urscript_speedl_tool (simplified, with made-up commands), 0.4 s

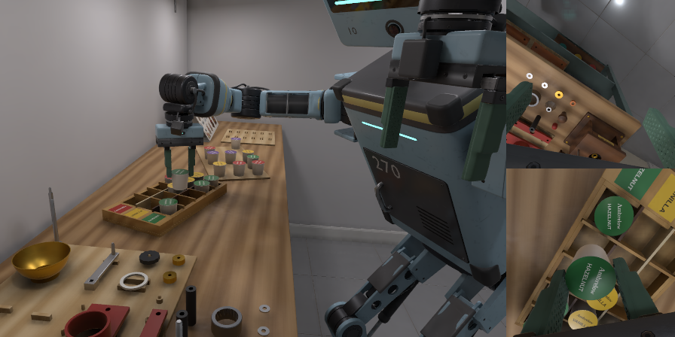R -172 302 859, 0 100 1, -93 0 -36, 44. L 195 94 374, 0 100 0, 33 0 -94, 110. Base. Camera 421, 2 31 95, 100 -5 0

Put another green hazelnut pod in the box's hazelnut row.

right: speedl(in_tool([0.002, 0.001, 0.101, 0.00, 0.00, 0.00]), a=5)
right: rq_move(159)
left: speedl(in_tool([0.000, 0.000, 0.000, 0.00, 0.00, 0.00]), a=5)
left: rq_move(0)
set_base([0.000, 0.000, 0.000])
